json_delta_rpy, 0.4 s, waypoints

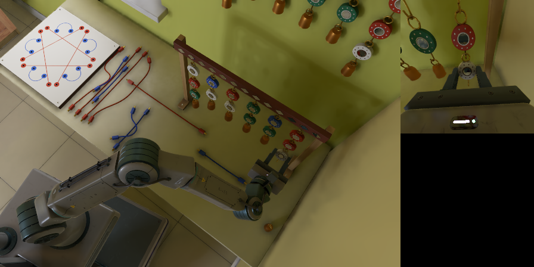R 562 -553 155, 94 -16 -28, -17 -98 -1, 41. Base. Camera 188 -454 1131, 32 17 -93, 45 -90 -1

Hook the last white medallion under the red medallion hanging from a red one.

{"arm": {"position": {"x": 11.0, "y": -2.6, "z": -13.2}, "rotation": {"roll": -2.7, "pitch": -13.3, "yaw": 0.4}, "grip": 0.52}}
